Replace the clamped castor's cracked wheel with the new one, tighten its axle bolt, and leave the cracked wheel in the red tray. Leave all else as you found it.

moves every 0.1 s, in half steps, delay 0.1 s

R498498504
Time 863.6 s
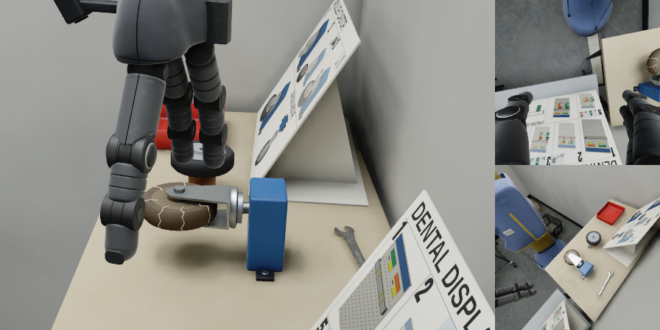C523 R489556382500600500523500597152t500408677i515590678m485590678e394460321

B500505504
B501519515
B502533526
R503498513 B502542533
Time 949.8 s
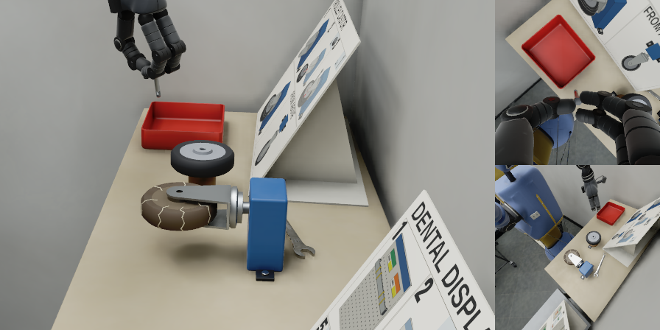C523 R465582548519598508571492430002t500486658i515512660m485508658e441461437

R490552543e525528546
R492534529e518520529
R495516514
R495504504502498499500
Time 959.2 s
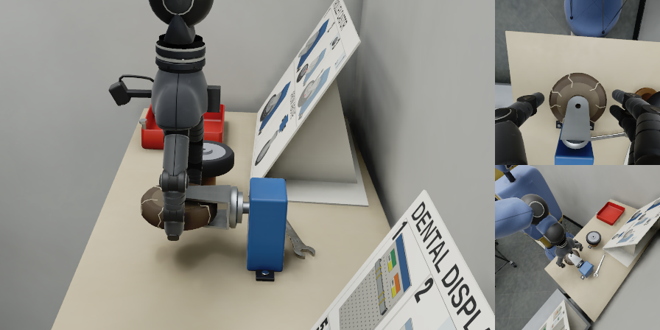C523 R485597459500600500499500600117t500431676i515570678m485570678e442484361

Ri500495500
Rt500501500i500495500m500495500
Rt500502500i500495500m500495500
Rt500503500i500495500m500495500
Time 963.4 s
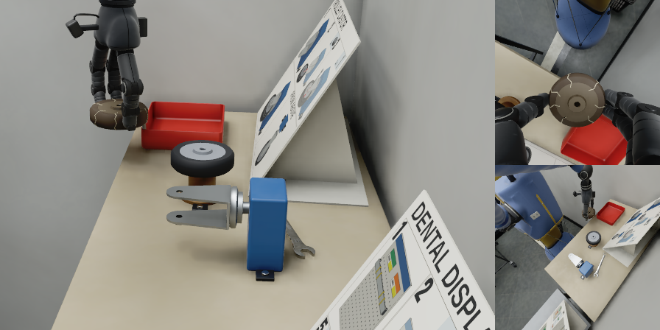C523 R453595545499600499452500588093t500440676i515555678m485555678e451470440

R579498603502484496500e495516595
R572504596502484496500e493520593
R564508587502486496500e495524585
R544510557502490496500e498522557
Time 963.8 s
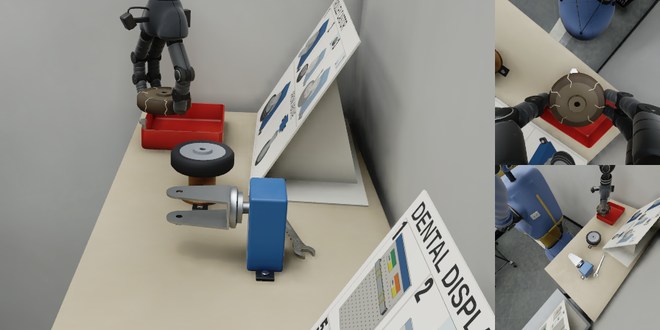C523 R470595566499600499441500581093t500440676i515555678m485555678e450474461

R527510532e504516532
R513506513503498498500e505510514
hold
hold
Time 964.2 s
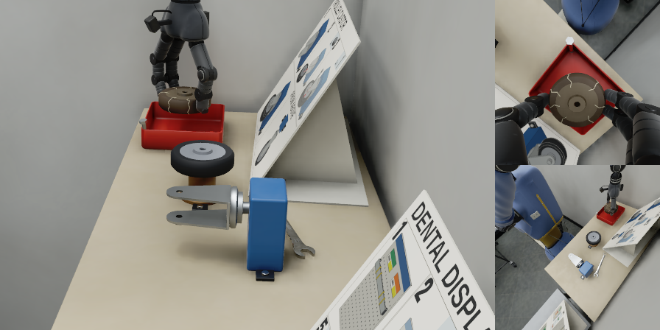C523 R476598575500600500437500578093t500440676i515555678m485555678e450477470

hold
hold
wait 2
R497496500
hold
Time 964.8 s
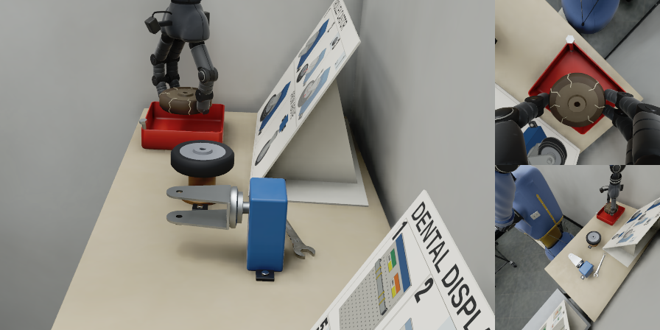C523 R477598575500600500437500578093t500440676i515555678m485555678e450477469

hold
hold
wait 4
R497508500
R500524500
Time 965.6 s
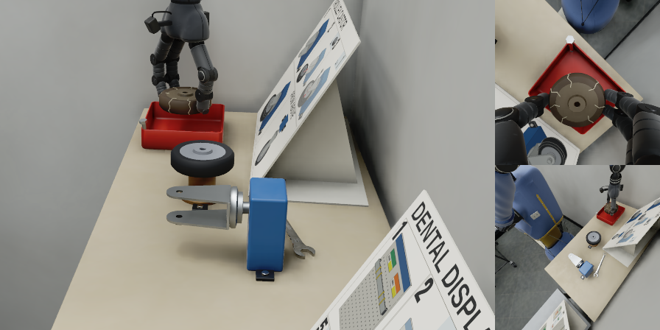C523 R476598575500600500437500578093t500440676i515555678m485555678e450477469

R501540502498500501500
R502546503
R500542503
R498528501
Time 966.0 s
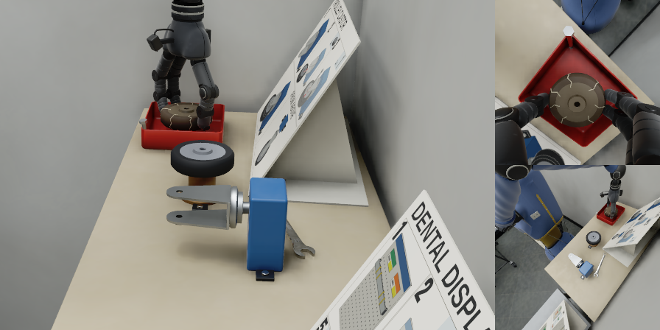C523 R477607575500600500437500578093t500440676i515555678m485555678e453482471

R497514500
R497504500
hold
hold
